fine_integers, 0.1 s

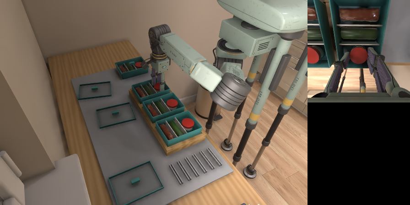R 526 -96 76, 0 0 -100, 1 -100 0, 46. Base. Camera 897 640 715, -31 -67 -67, -90 43 0
52562,-9630,7596,-31410,-139,33,4600,0,0,0

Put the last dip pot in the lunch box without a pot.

52564,-9630,7625,-31415,-136,22,6100,2,-2,1
